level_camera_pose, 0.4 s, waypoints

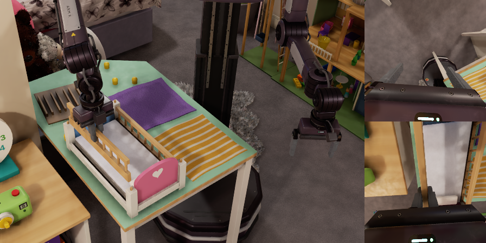R -222 1031 1100, 2 100 -3, 77 0 63, 12. L 437 1055 1079, -1 100 0, -100 -1 1, 110. Base. Camera 1964, 2 66 75, 100 -4 0
R444758525502600497577500563012 L609764520499600500400499501110 B500500500

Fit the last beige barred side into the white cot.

R444762525502600497577500563000
